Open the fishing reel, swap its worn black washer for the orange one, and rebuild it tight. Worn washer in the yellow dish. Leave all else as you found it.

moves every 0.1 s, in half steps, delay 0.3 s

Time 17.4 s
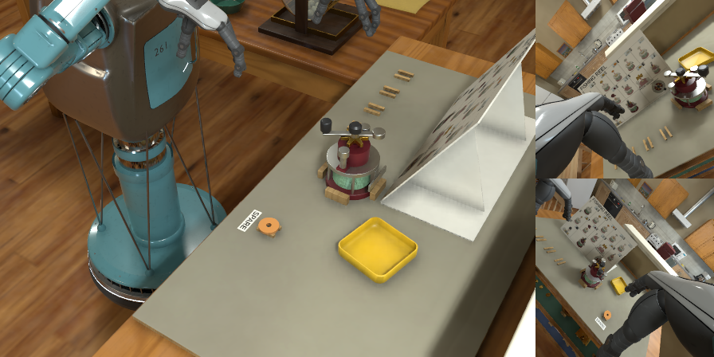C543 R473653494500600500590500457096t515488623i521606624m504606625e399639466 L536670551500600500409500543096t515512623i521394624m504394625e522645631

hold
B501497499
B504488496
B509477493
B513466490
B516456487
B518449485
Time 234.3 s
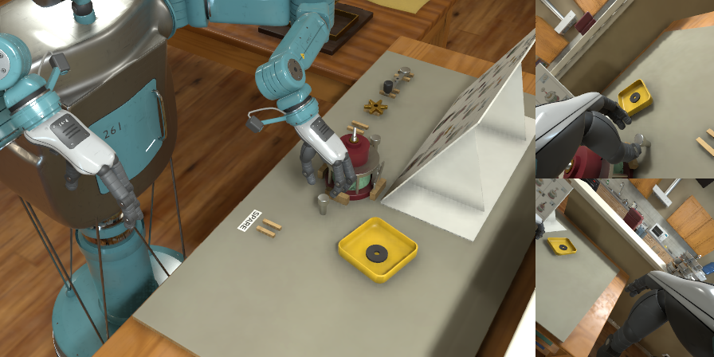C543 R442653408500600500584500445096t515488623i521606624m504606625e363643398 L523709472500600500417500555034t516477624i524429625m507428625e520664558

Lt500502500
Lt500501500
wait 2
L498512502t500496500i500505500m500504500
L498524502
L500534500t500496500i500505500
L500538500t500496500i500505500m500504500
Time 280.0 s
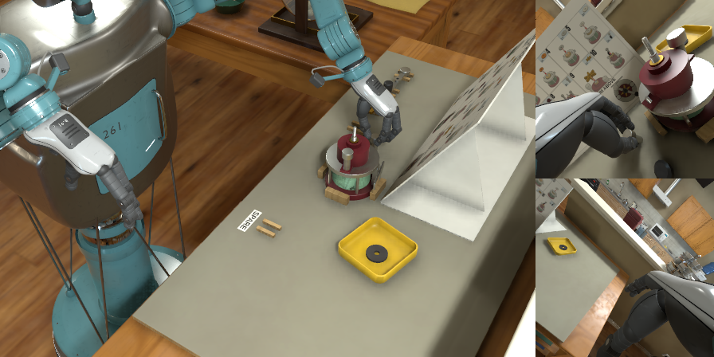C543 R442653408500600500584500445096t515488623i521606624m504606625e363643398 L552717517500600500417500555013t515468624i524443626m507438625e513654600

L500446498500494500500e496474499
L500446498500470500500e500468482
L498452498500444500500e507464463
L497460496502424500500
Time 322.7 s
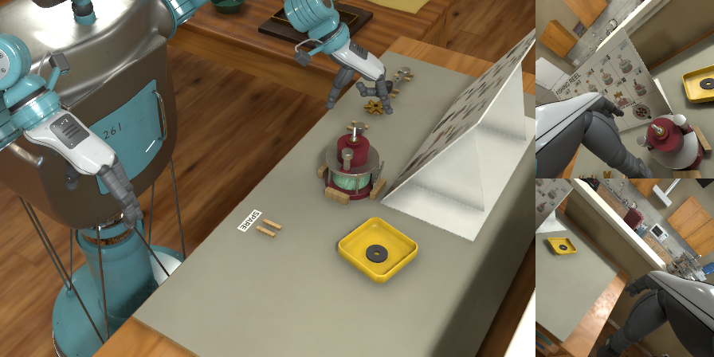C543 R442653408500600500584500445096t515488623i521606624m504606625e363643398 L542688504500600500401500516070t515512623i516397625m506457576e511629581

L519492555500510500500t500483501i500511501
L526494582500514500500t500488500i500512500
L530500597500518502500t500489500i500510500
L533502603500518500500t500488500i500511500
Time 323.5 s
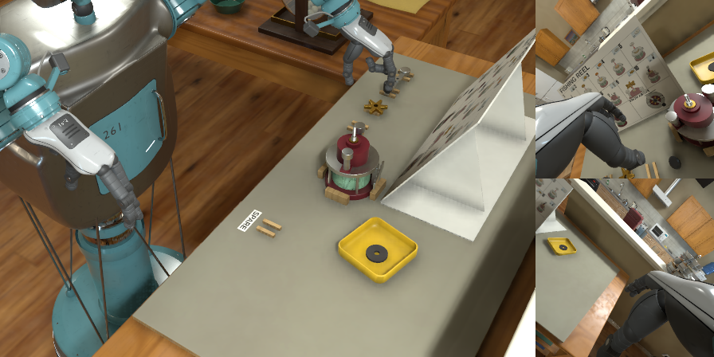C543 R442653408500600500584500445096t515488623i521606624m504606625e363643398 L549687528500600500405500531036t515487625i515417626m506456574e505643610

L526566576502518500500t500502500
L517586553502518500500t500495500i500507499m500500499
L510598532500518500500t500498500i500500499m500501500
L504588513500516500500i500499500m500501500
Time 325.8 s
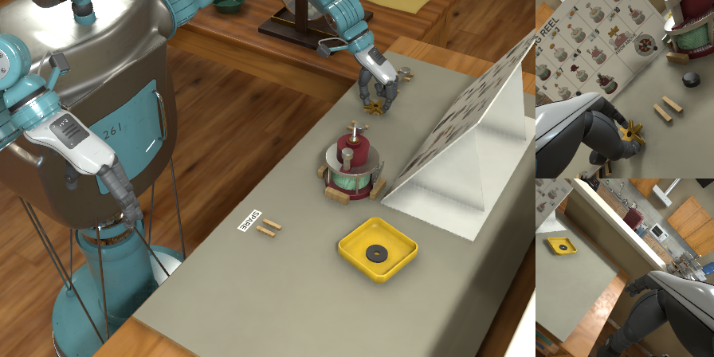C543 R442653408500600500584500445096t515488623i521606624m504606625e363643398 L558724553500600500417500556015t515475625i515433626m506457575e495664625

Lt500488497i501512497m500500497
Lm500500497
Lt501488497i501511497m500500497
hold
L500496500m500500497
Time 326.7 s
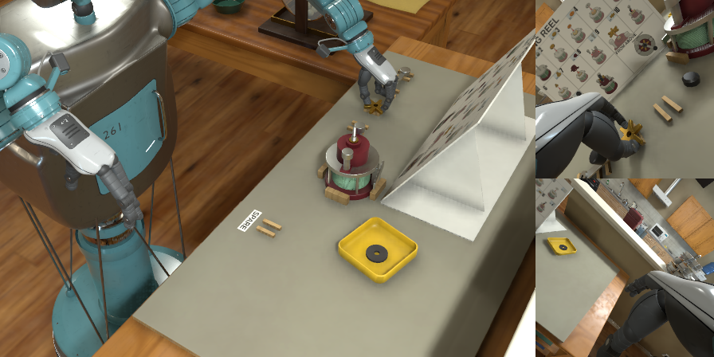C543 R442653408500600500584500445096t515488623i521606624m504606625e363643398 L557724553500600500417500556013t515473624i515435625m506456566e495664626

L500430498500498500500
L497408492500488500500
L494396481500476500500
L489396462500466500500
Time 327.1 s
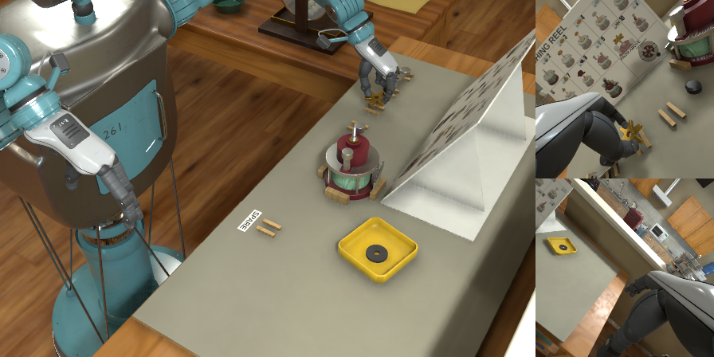C543 R442653408500600500584500445096t515488623i521606624m504606625e363643398 L557714553500600500417500555013t515473624i515435625m507455563e495664626

L481406443500460502500
L474426422500456500500
L470448405502456500500
L465472397500456500500
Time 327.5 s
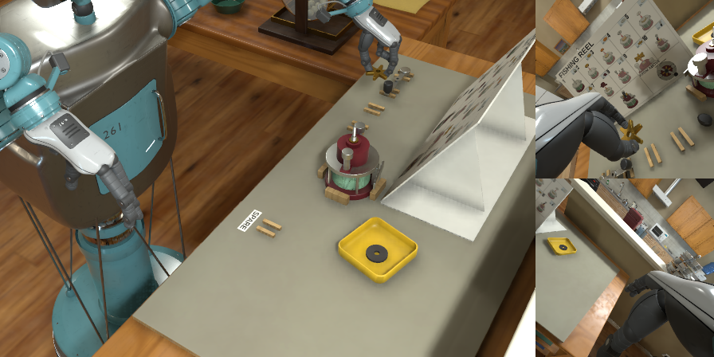C543 R442653408500600500584500445096t515488623i521606624m504606625e363643398 L555693546500600500406500535013t515473624i515435625m507455563e500656620

L464490392500456500500e542432378
L464498390500456500500e533438367
L464498390500456500500e520444357
L462502390500458500500e507454354
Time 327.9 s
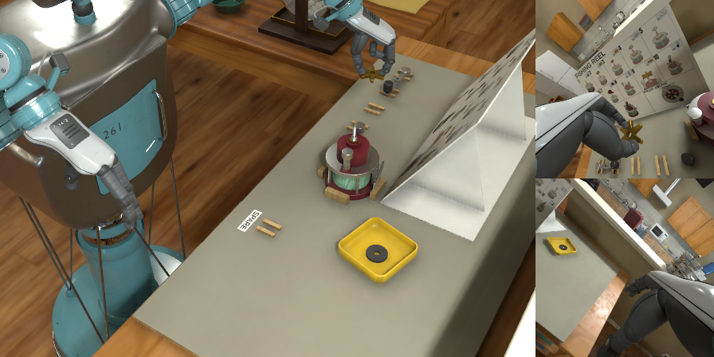C543 R442653408500600500584500445096t515488623i521606624m504606625e363643397 L548686525500600500400500503013t515473624i515435625m507455563e511641598

L465504395500458500500e496470358
L471510414498464500500
L479516441498474500500
L490512470500486500500
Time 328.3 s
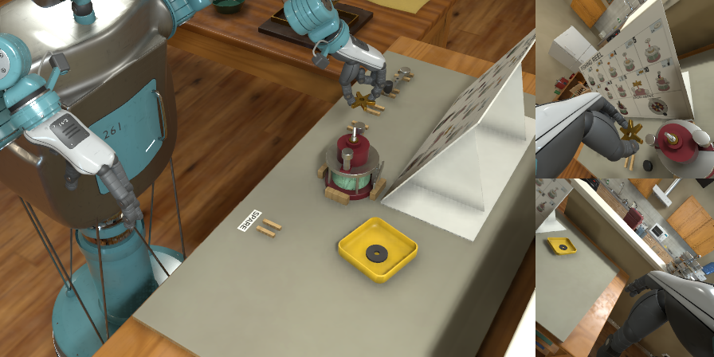C543 R442653408500600500584500445096t515488623i521606624m504606625e363643398 L541686502500600501404500472013t515473624i515435625m507455563e513632568

L497504490
hold
hold
hold
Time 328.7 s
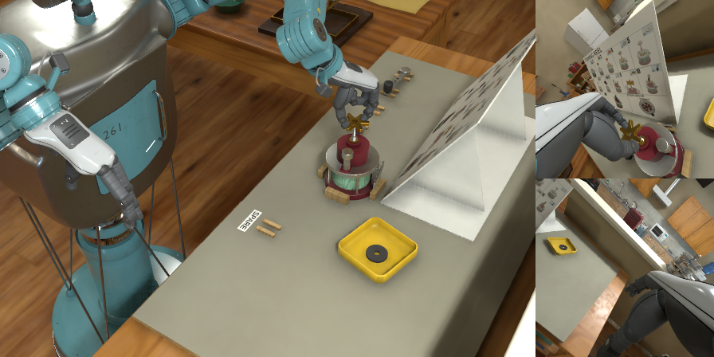C543 R442653408500600500584500445096t515488623i521606624m504606625e363643397 L538688494500600501408500460013t515473624i515435625m507455563e512632556

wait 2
L500502502
L502506502
L502510500
L502510500
L500510500
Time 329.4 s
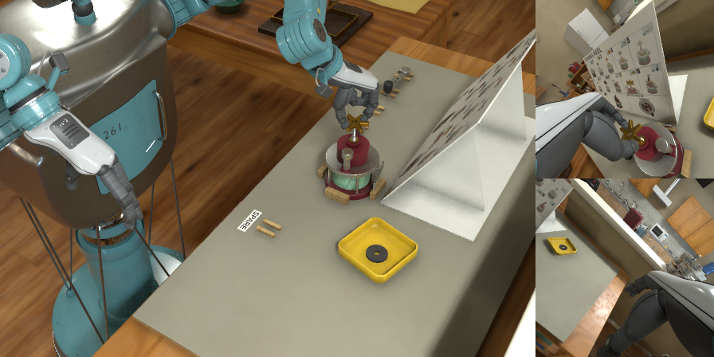C543 R442653408500600500584500445096t515488623i521606624m504606625e363643398 L538689494500600500408500460013t515473624i515435625m507455563e513633557

L500510500
L500510500
L500512500
L500512500
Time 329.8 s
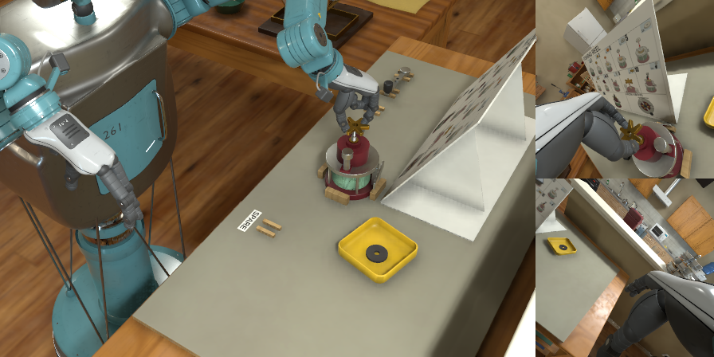C543 R442653408500600500584500445096t515488623i521606624m504606625e363643398 L538691494500600500408500460013t515473624i515435625m507455563e513634556

L500510500
L500510500
L500510500
L500510500
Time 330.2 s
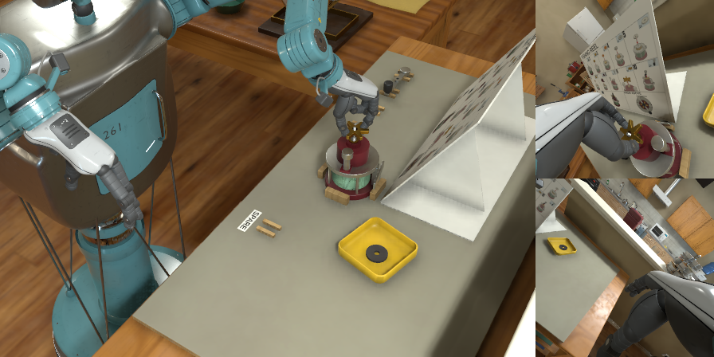C543 R442653408500600500584500445096t515488623i521606624m504606625e363643398 L538694494500600500408500460013t515473624i515435625m507455563e513635556

L500510500
L500510500
L500510500
L500508500
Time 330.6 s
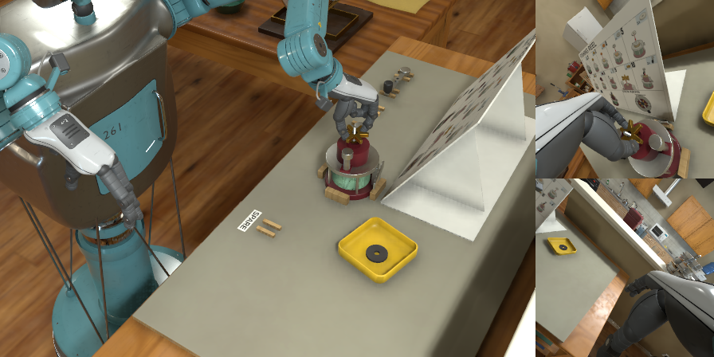C543 R442653408500600500584500445096t515488623i521606624m504606625e363643397 L538696494500600500408500460013t515473624i515435625m507455563e514636556

L500500500
hold
hold
hold
hold
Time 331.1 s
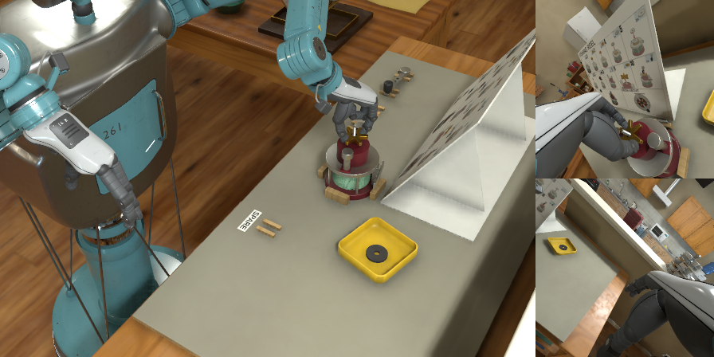C543 R442653408500600500584500445096t515488623i521606624m504606625e363643397 L538697494500600500408500460013t515473624i515435625m507455563e514636556

hold
Lt502490498
L502500500498510500500t502491498i501509497
L502500498498526500500
L502500498498554500500t501492498i501507498
L502502498500580500500t501491498i501508498
L502502498500592500500t501490498i501510498e508512582
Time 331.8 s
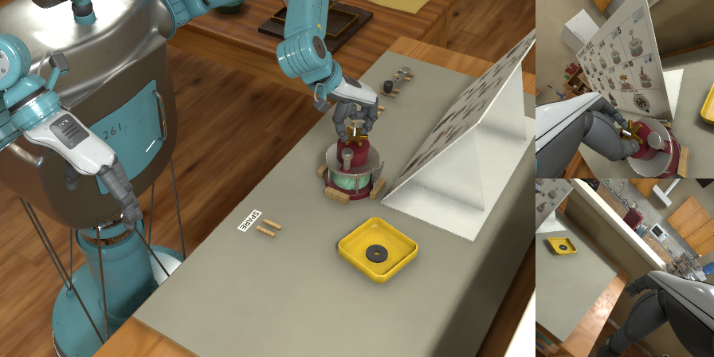C543 R441653408500600500584500445096t515488623i521606624m504606625e363643397 L538697494500600500405500468013t516474624i515435625m507455563e515637559

L500500498500588500500t502488497i502511497
L500500498498556498500
L502500498498522500500t501490498i501508498
L500500498t500489498i501509498
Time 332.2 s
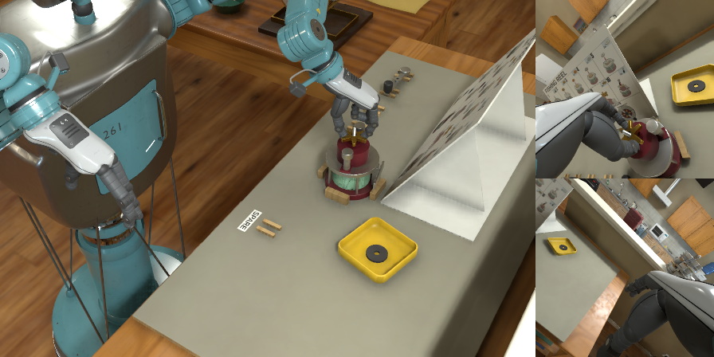C543 R441653408500600500584500445096t515488623i521606624m504606625e363643398 L538697494500600500404500528013t515474624i515436625m507455563e516639574

Lt500488497
Li502510497
Lt501488497
hold
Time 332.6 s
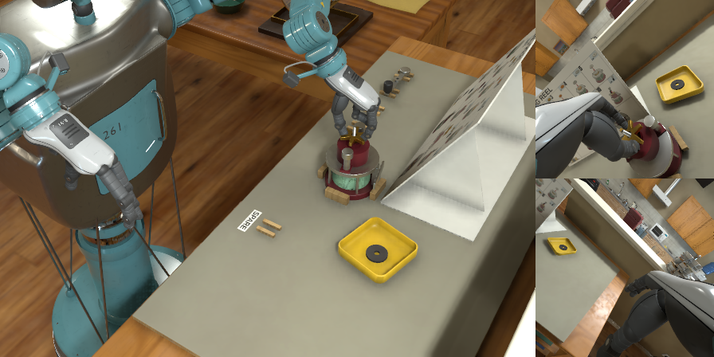C543 R441653408500600500584500445096t515488623i521606624m504606625e363643397 L538697494500600500407500537013t515474624i515436625m507455563e516640577

hold
L498500500t501494499i501505499
L496502501t499500500i499500500
L494502503t500501500i500499500
L492502503t500502500i500499500
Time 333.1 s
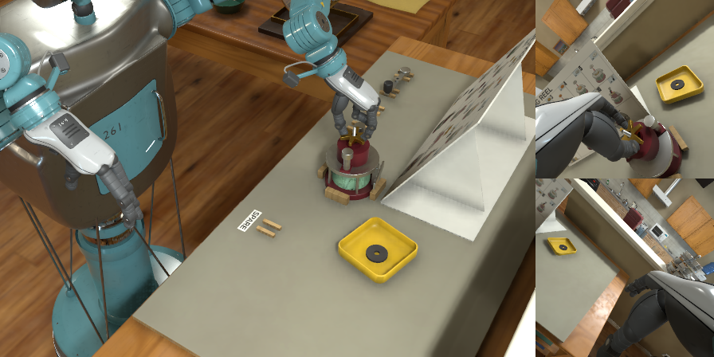C543 R442653408500600500584500445096t515488623i521606624m504606625e363643397 L538697494500600499407500537013t515474624i515436625m507455563e516640577

L491502505t501503500i501500500
L492502503t500504500i500500499
L485502492t500507500i500495499m500501504
L476502483502496500500t500505500i501495499m500502507
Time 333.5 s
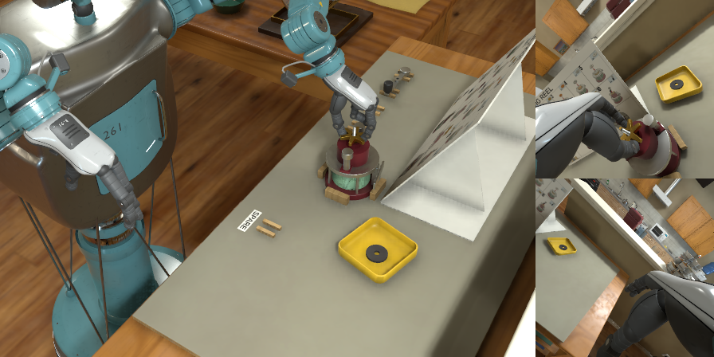C543 R442653408500600500584500445096t515488623i521606624m504606625e363643397 L537697494500600499407500537017t515475624i515431626m507455563e516640578

L468502482i501496500m500501509
L465500489500496500500e496486483
L466500502500494500500i501501500m500499504
L468500512500494500500i501503500
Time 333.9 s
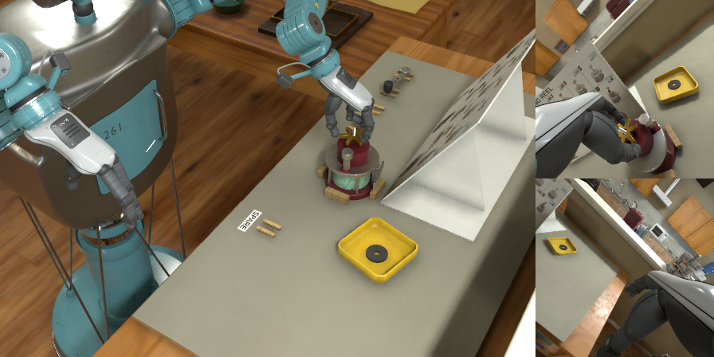C543 R442653408500600500584500445096t515488623i521606624m504606625e363643397 L534697493500600500406500535026t515481624i515423625m507457568e516639574

L477502523i500506500m500500502
L486500530500496502500i499507500
L498502534500494502500
L508502533500494500500i499503499
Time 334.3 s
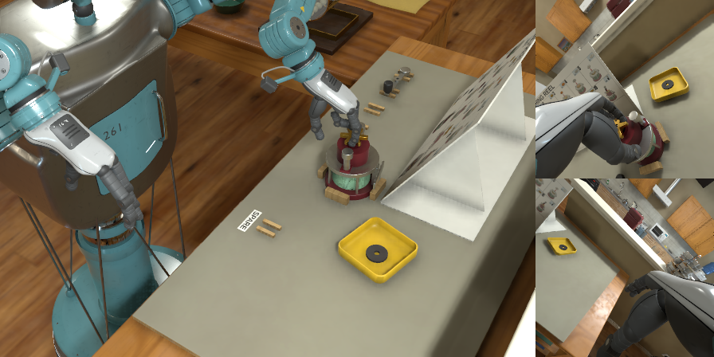C543 R442653408500600500584500445096t515488623i521606624m504606625e363643397 L527697493500600499405501533028t515482624i516420625m507456573e516638574

L518500529502494500500
L527500522502494500500i499499500
L533502510500494500500
L533502498500496500500i499497501e500500498
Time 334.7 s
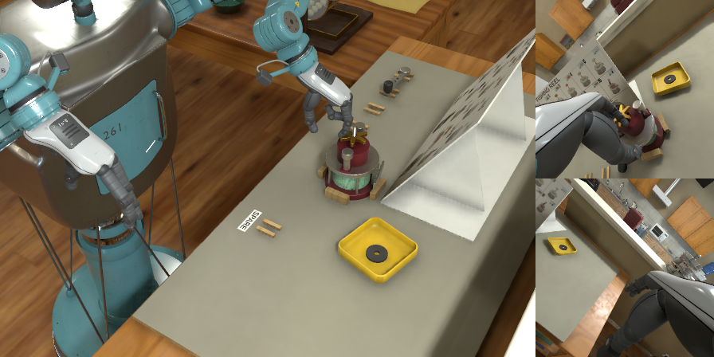C543 R442653408500600500584500445096t515488623i521606624m504606625e363643397 L527697500500600499404501530024t515482624i516428625m506457574e515639580

L530502486500496500500i499496500e500494484
L525500475500496500500i499495500
L516500468500496500500
L505500464500496500500i500497501
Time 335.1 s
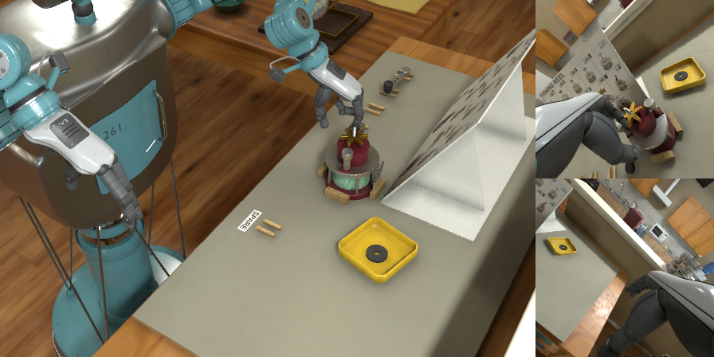C543 R442653408500600500584500445096t515488623i521606624m504606625e363643397 L533697501500600500403500526024t515482624i515428625m507457574e515639580

L494500465500496500500
L484500470500496500500
L475502477500496500500i501501500
L468502486498496500500i502502500
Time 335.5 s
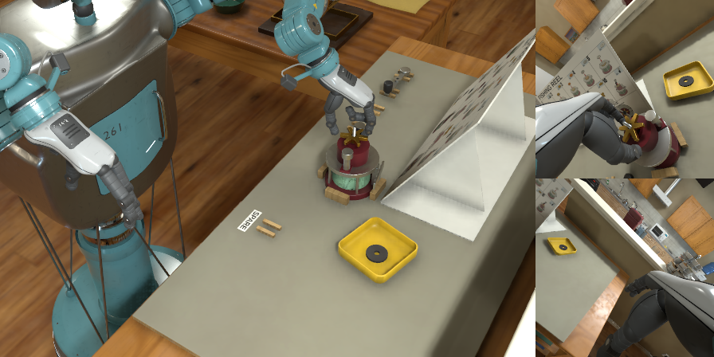C543 R442653408500600500584500445096t515488623i521606624m504606625e364643397 L536697495500600500403500523027t515481624i514423625m507457574e516638573

L466500498498496500500
L467500508500496500500i501504499
L473500519502496500500i500505499
L480500528502496500500i500506499
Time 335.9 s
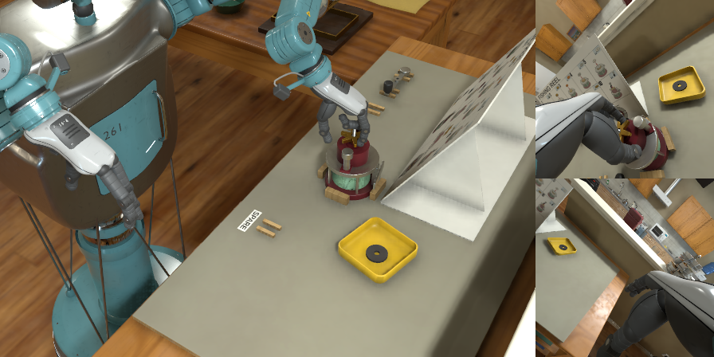C543 R442653408500600500584500445096t515488623i521606624m504606625e363643397 L531698490500600499402500520028t515482624i515420626m507457574e516637568

L494500533500494500500
L504502535500494500500i499503500e498496530
L514502530
L521500523500496500500i498499500
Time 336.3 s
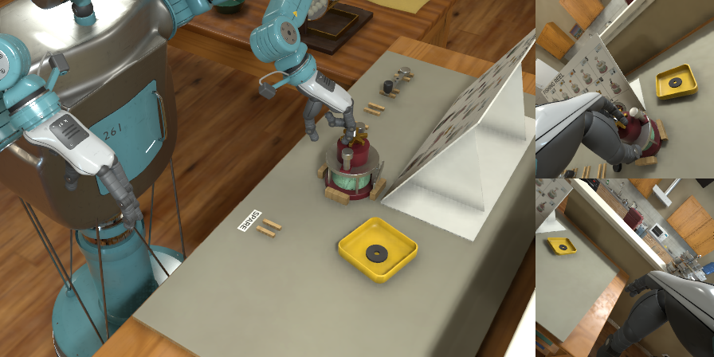C543 R441653408500600500584500445096t515488623i521606624m504606625e363643397 L526697494500600500401500517026t515482624i516425625m507457574e515637571

L530502514500494502500
L534502504500494500500i499497500
L533502492500496500500i499496501
L529500480500496500500i500495501
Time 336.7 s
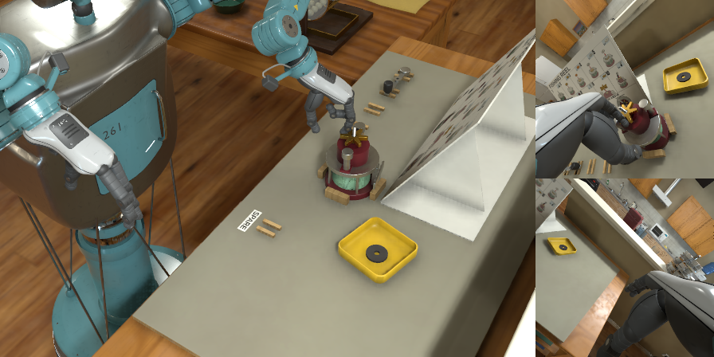C543 R441653408500600500584500445096t515488623i521606624m504606625e363643397 L529697500500600499401500514024t515482624i515429625m507457574e515637576

L520500470500496500500i500495501
L511502465500496500500i500496500
L498500466500496500500
L488500466500496500500
